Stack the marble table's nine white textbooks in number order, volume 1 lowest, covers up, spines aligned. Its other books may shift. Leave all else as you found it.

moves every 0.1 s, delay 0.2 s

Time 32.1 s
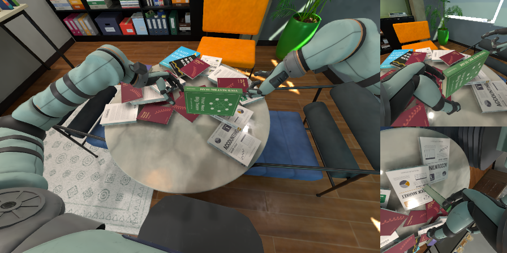C559 R541577336464556574445551434041t513503604i514576606m505537563e611551261 L479580328558574467465486407040t513497604i513424605m505464562e385566288 E513546

R447498492501495503500i488515494 L462500477499498499500i510496500e473487457
R447499491501496503500 L462500477499499498500e478494455
R447499491500496503500i487510495 L463501477500499498500i512501501e483505453
R448499492500496503500i487507496 L463501476500499499500i512504502e489514454
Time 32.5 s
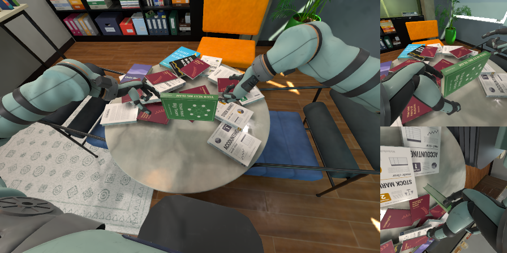C559 R520578333457556571451552429044t513503604i515581605m505537563e603552270 L460581320561574472474486405044t513497604i511417604m505464562e370558268 E513546

R448499492500496504500i487505497 L463501476499499499500i513507502e494518455
R448500491500496504500i487503497 L464501477499499499500i513509503e498520457
R448498491501496503500i486501497 L465500477500499499500i513509502
R448499491501496503500i486501497 L465501477500500499500i513509502
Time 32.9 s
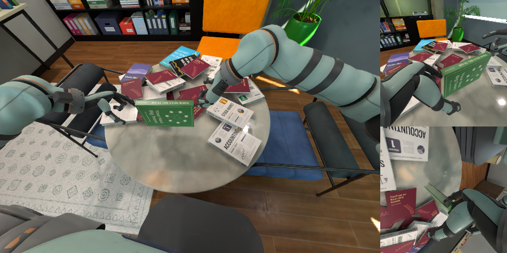C559 R500579329451557566458551425044t513503604i515583605m505537563e591553279 L441581312563574478482486403044t513497604i511418604m505464562e363562245 E513546

R447499490500496503500i487503497 L465501478500500499500
R448499490500496503500i488508497 L465500479500499499500
R449500489500496503500i490514497 L465500480500498499500i508492501
R454501489500496503500i490517496 L468502482500498499500i506486501
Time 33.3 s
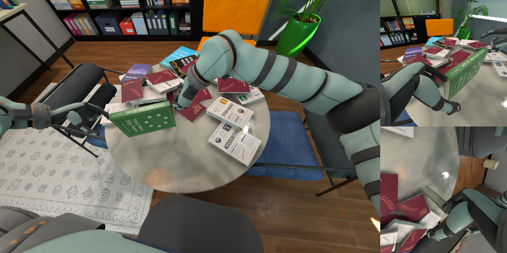C559 R479579326446556562464551422037t513503604i511568605m505537563e575553286 L422582304564574482489486402034t513497604i517437606m505464562e365568224 E513546

R461503490500497502500i490519496 L474505485500498499500i505481500
R472508492500498502500i491521495 L485509490i504478499
R483512494i491523495 L494512494500500499500i504475499e506511496
R490515495500499502500i492524494 L501515497i504475498e507516499
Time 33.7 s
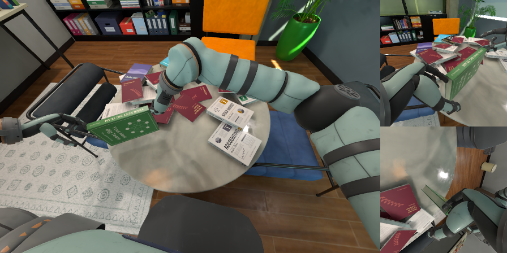C559 R462582324442556559468551420036t513503605i511567606m505536562e560553289 L407585297566574486494486401033t513497604i517439606m505464562e369570210 E513546

R494516496i492526494 L505516499i505476497e506514502
R497514496i493526493 L506515499i506480496
R498512495i493525493 L505513497
R498509492 L506510493i510498500
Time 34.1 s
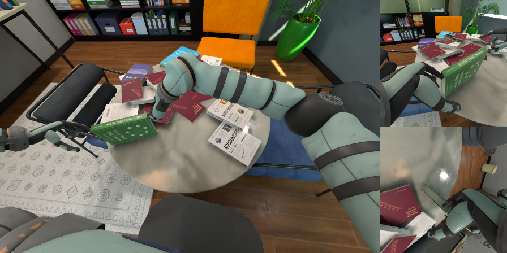C559 R460590324441556559469551420040t513503605i512574606m505537562e557557288 L405593296566574486496485401044t513497604i510417604m505464562e372575208 E513546

R498508489499501502500 L508508490i511507503
R499506484i495514495 L509505485i510513505
R501503479i496512496 L511503479i510519507
R502502474i498506497 L513503473i510522507
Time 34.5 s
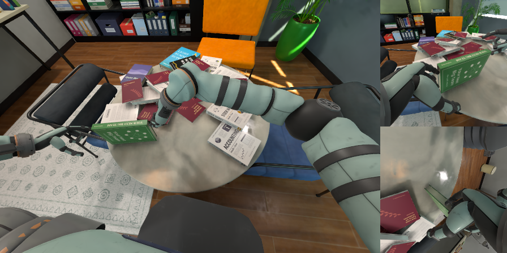C559 R461594320440556558469550419044t513503604i510583604m505537562e558560288 L405597294566574488497487401051t513497604i510403599m505464562e374579205 E513546

R504504470i499501499 L513504470i507520505e515502476
R505508469i498498500 L514508469i507517503e519504476
R505512470i497498500 L513512469i506511501e522504475
R504517474i496498500 L511517473e524508479
